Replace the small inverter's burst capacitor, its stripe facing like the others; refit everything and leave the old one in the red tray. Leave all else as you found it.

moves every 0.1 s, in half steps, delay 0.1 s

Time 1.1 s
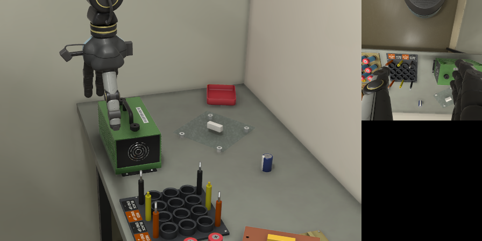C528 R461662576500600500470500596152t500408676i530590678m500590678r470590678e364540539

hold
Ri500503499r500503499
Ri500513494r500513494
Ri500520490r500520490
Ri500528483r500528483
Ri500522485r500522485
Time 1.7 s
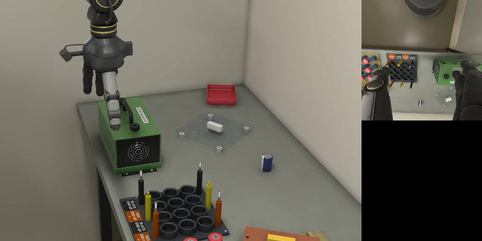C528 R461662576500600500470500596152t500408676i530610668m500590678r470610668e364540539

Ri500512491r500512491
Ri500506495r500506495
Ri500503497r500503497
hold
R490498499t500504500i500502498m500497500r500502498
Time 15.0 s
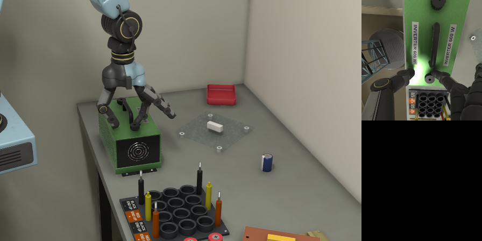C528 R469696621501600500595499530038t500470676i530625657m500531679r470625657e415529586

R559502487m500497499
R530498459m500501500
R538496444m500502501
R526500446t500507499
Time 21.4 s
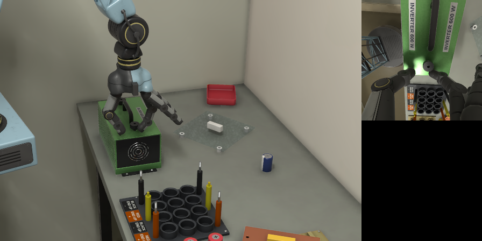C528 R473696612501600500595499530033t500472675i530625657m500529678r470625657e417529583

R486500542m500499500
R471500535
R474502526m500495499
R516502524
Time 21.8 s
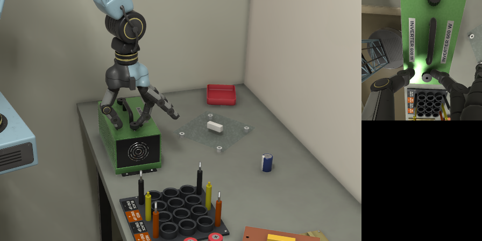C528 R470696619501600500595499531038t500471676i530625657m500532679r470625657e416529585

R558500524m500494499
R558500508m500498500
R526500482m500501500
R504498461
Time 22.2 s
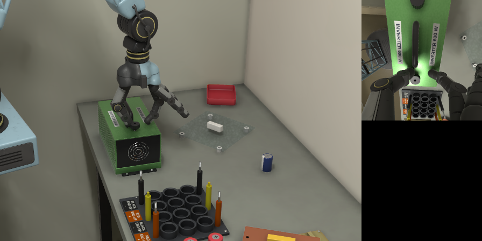C528 R477696621500600500595501530035t500468676i530625657m500526678r470625657e421531587

R516500455
R529502463e513502480
R535500477t500506499
R527498488
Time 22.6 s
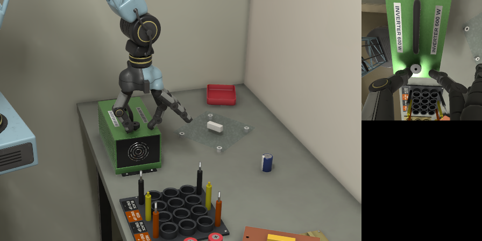C528 R481696614500600500595500530038t500466677i530625657m500528678r470625657e423531583

Rt500507499
Rt500505499
R498500500
hold
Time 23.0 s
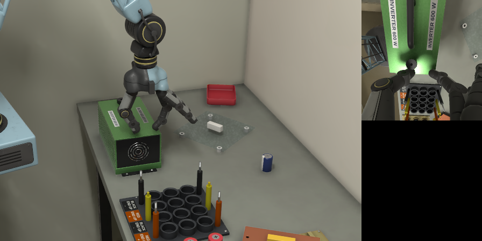C528 R483696613500600500595500531032t500472676i530625657m500528678r470625657e423531583

hold
Rt500500499
R490500497500504500500t500499500
R473500492500510500500
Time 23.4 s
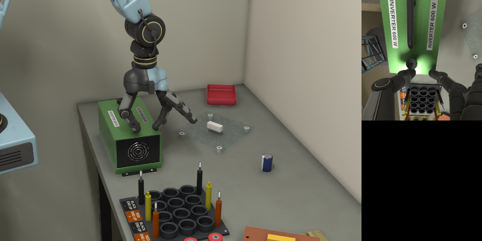C528 R482696613500600500595500530032t500473675i530625657m500528678r470625657e423531583

R459500498500516500500
R462500518500520500500t500498501
R474502532500518500500
hold
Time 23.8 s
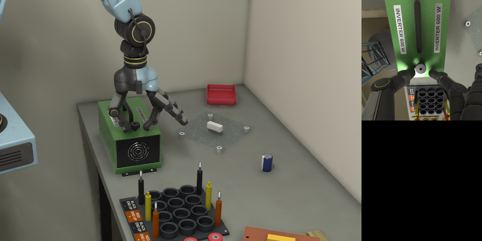C528 R476696615500600500598500520033t500472676i530625657m500528678r470625657e420530584

R497500507
Rt500499500
hold
Rt500502500
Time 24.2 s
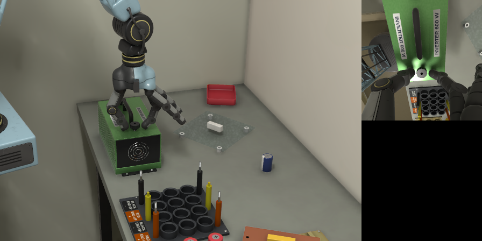C528 R475696617500600500599500517034t500471676i530625657m500528678r470625657e419530585

Rt500506500m500496500
Rt500509500m500493500
R500498502t500505500m500490500
Rt500501500m500498500
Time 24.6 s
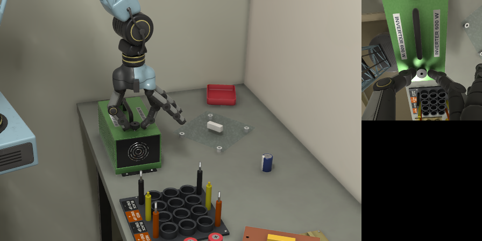C528 R475696617500600500599500517023t500476676i530625657m500523678r470625657e419530585

Rt500503498i500498502m500498498r500498502
Rt500507497i500493506m500493496r500493506
Rt500510496i500493506m500488495r500493506
Ri500492506r500492506
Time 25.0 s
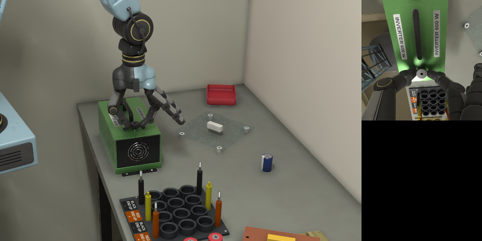C528 R475696617500600500599500517022t500476675i530620661m500521677r470620661e419530585

R500498500500498500500t500510497i500492506r500492506
R500498500500492500500t500509497i500492506m500489497r500492506
R500496500500474500500i500492505r500492505
R502496500500456500500i500492505r500492505
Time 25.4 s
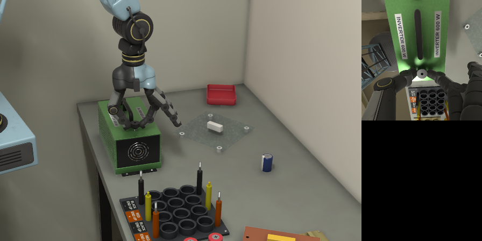C528 R475696617500600500597500524021t500477675i530611668m500522677r470611668e419529584

R502496500500444500500i500492505m500488496r500492505
R500496500500440500500i500492505r500492505
R498484500500458500500i500492505r500492505
R499470496
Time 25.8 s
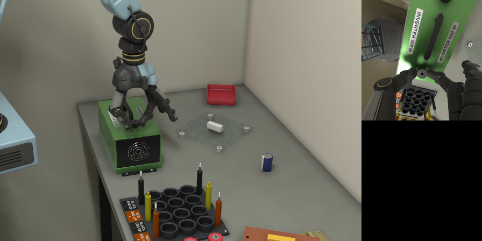C528 R475694617500600500582500558021t500477675i530601674m500522677r470601674e418529582

R503454479
R508448458
R516464429500504500500
R520490404500506500500
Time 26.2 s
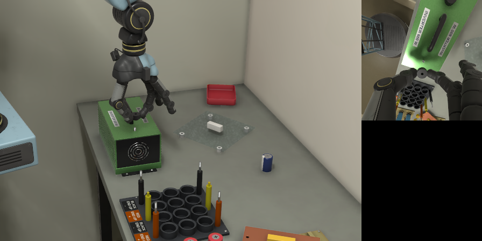C528 R476685609501600500581499558021t500477675i530598675m500522677r470598676e409526577

R523524394500506502500
R523542398498506500500
R516568419498504500500
R512590444
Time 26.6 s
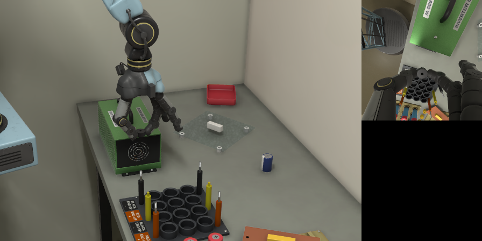C528 R481693590500600501584500555021t500477675i530598676m500522677r470598676e416528573

R506608471
R504612489
R500602500
R498588502
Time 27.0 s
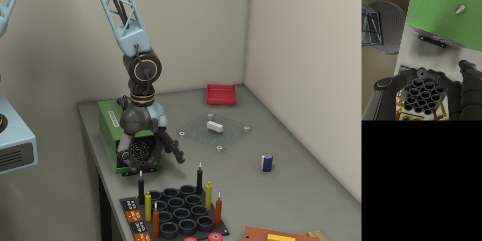C528 R482714586500600500584500555021t500477675i530598676m500522677r470598676e439537575

R498566502
R498546502
R500524500
hold
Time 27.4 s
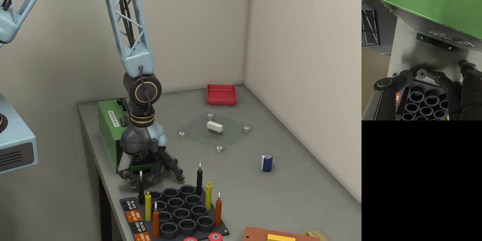C528 R481725586500600500584500555021t500477675i530598676m500522677r470598676e450544578

R500500500500502500500
hold
hold
R500502500
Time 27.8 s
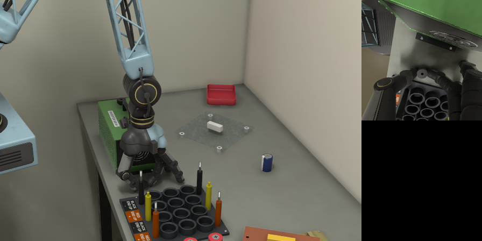C528 R481725586500600500584500554021t500477675i530598676m500522677r470598676e450544578

R500506500
R500510500
R500500500
hold
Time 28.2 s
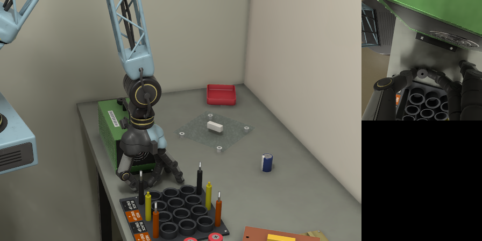C528 R481725586500600500584500554021t500478675i530598676m500522677r470598676e450544578

hold
hold
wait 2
Rt500505499m500491497
R500500500500498500500t500501499m500497499
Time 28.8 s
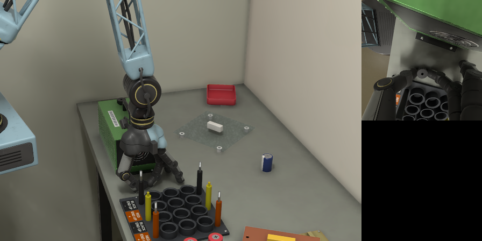C528 R481725586500600500584500554021t500478675i530598676m500522677r470598676e450544578

Rt500499500m500501500
R500500500500500500500
Rt500499500m500501500
Rt500499500
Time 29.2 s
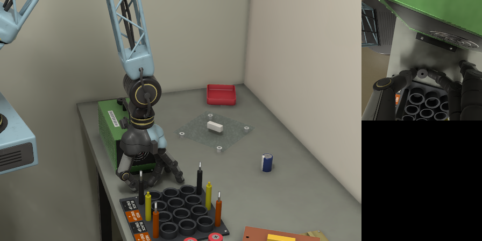C528 R481725586500600500584500554024t500476675i530598676m500524677r470598676e450544578

R500498500t500496500m500503500
R500494500m500503500
R500482500t500496500i500503498r500503498
R500466500i500514492r500514492
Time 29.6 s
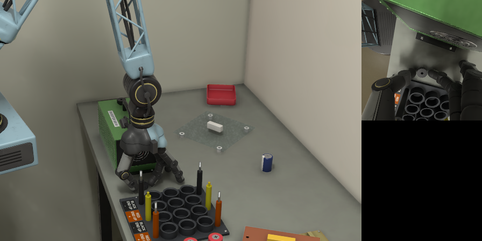C528 R481724586500600500584500554030t500473675i530598676m500526678r470598676e449544578

R500438500t500498500i500516490m500501500r500516490
R500414500t500498501i500514490r500514490
R498394502i500507495r500507495
R497390508500502500500i500507495r500507495
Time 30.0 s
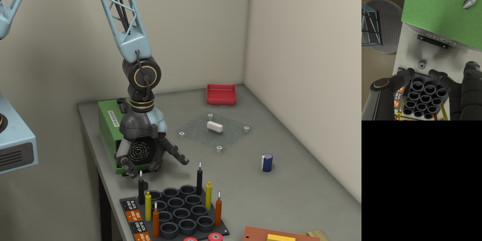C528 R481708586500600500584500554034t500470676i530611668m500527678r470611668e432534574

R491400534500504500500i500507494r500507494
R485416561500506500500i500505496r500505496
R477438588500508502500i500507493r500507493
R474456601500512502500i500507494r500507494
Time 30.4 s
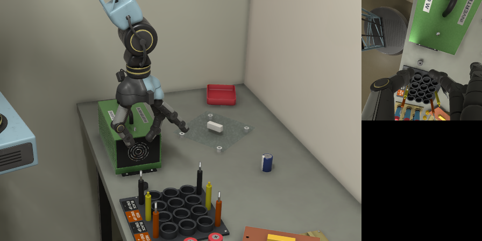C528 R479691594501600500586499552034t500470676i530618663m500527678r470618663e416528574

R472470609500512502500
R470478612500512502500
R468482612502512500500i500501499r500501499
R470484612502512500500
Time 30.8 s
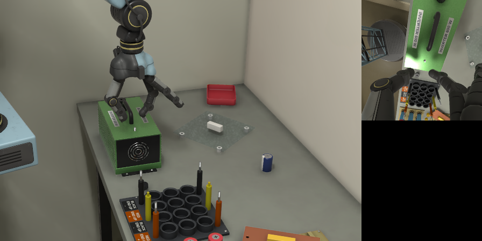C528 R473685619501600499590500543034t500470676i530624657m500527678r470624657e409526580

R470484610502512502500
R470488612502510502500
R470496612502510500500
R471504607500510500500
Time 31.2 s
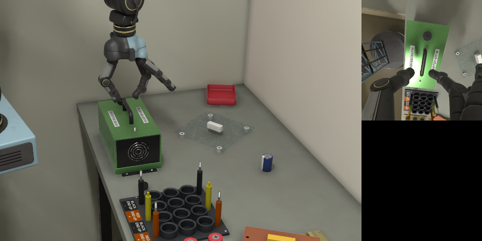C528 R466683641500600500593500536034t500470676i530625657m500527678r470625657e409527587

R475518593500510500500
R480532572502508502500
R488538542
R495534519502502500500
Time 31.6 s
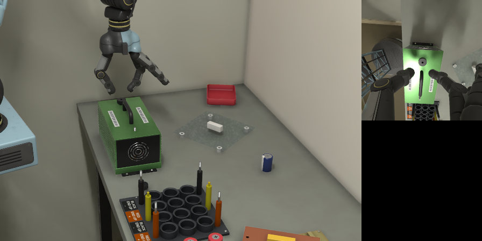C528 R462688656500600499595500531034t500470676i530625657m500527678r470625657e415531596

R499520504
R500508500
hold
hold
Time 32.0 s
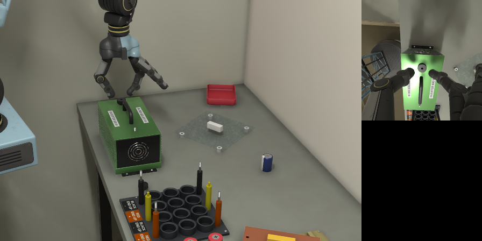C528 R462691657500600500595500530034t500470676i530625657m500527678r470625657e417532598

R500500500
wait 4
R501506504
R501514510
R498522514
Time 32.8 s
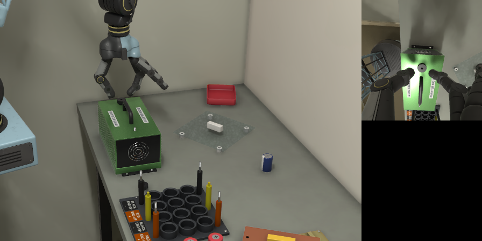C528 R462691657500600500595500530034t500470676i530625657m500527678r470625657e418532599

R496522517
R497518519
R501512520
R513506522
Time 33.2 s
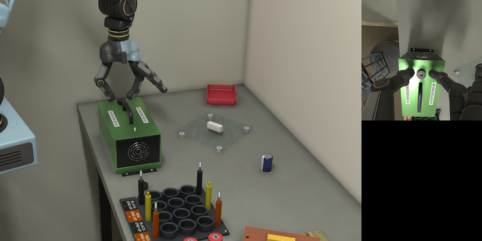C528 R462695660500600500595500530034t500470676i530625657m500527678r470625657e420534602

R523502517
R523500493
R519500467
R529500449
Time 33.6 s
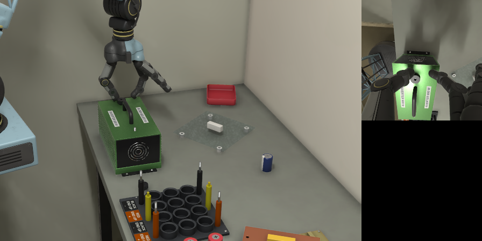C528 R465696663500600500595500530037t500467677i530625657m500527678r470625657e423535603

R540500444t500505499
R499502450t500510498
R442500464t500513497
R427498497t500507498
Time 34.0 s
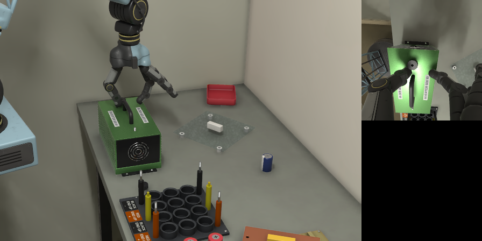C528 R469696653500600500595500530038t500466677i530625657m500528678r470625657e423534599

R458498530t500501500
R473502548
R466502556m500495500
R503500548m500491499
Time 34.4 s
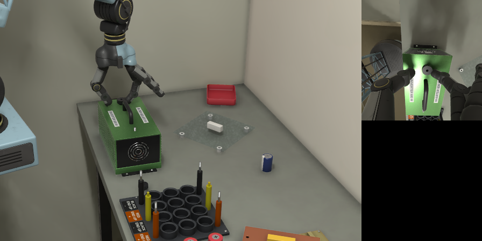C528 R458696658501600500595499530043t500471676i530625657m500537679r470625657e417533602

R560500536t500499500m500487498e547522515
R573502503m500495499e544514498
R544500469m500499500
R529498449t500501500m500502500
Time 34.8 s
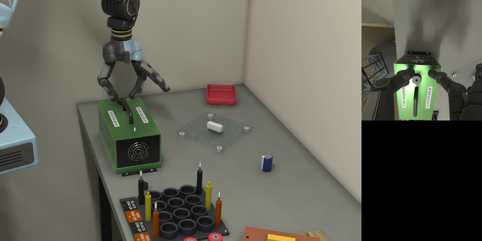C528 R465696663500600499595501530035t500467676i530625657m500526678r470625657e423535603

R547500447t500505499
R545502465t500510498
R525500488t500513498
R502500502t500511498
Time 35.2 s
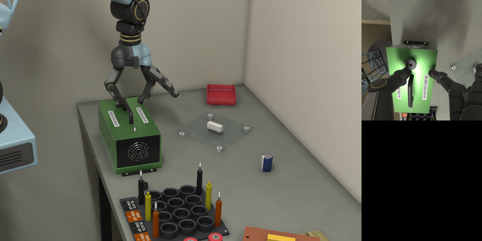C528 R472696654500600500595500530037t500467676i530625657m500527678r470625657e426535599

hold
Rt500505499
R475500492t500499500
R430500478t500497501
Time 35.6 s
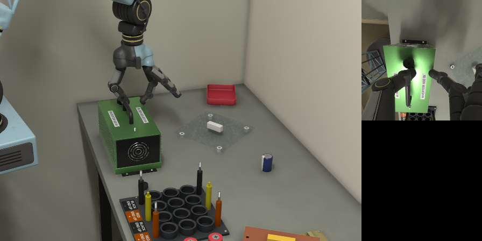C528 R472696654500600500595500530030t500474675i530625657m500528678r470625657e425535599

R415500484t500495501
R443498514
R470500541
R465500554
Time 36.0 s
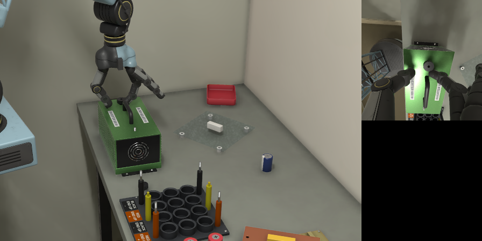C528 R459696652501600500595499530035t500471676i530625657m500530678r470625657e418532598

R480500554m500493499
R535500545m500487498
R574502520m500489498
R558502485m500498500
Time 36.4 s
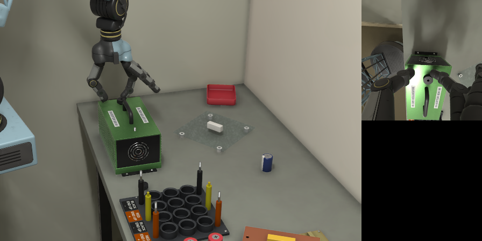C528 R458696662501600499595499530035t500471676i530625657m500529678r470625657e420534604

R532500457
R541498446m500502501
R526500446t500507499
R469500454t500512498
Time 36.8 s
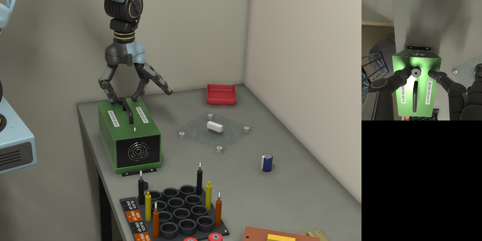C528 R468696655500600500595500530043t500461677i530625657m500527678r470625657e424534600

R426500480t500511498m500501500
R442498515t500503499
R468500541t500499500
R465502554
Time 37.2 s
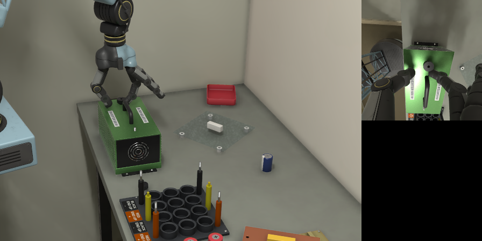C528 R460696653501600500595499530036t500472675i530625657m500531679r470625657e418532600

R480500554m500493498
R535500545m500488497
R574502520m500489497
R558502485m500498500
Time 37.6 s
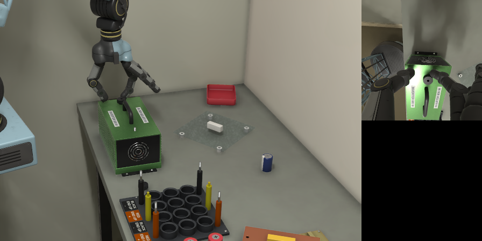C528 R461696663501600500595499530033t500471676i530625657m500527677r470625657e422535604

R532500457m500501501
R540498444
R524500446t500507499
R469500454t500512498
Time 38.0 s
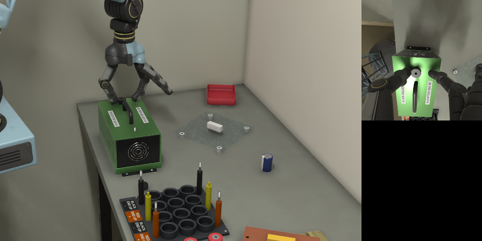C528 R469696655500600500595500530043t500461677i530625657m500527678r470625657e424534600

R426500480t500511498
R442498515t500503499
R468500541
R465502554t500498500
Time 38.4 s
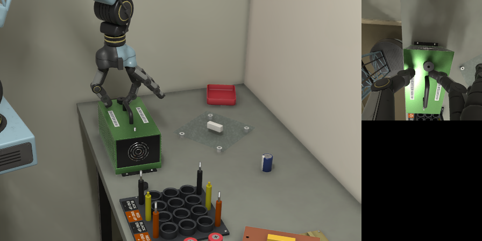C528 R459696652501600500595499530034t500472675i530625657m500529679r470625657e418532599

R479500552m500493499
R535500545m500488498e537520521
R574500520m500489497
R558502485m500498499
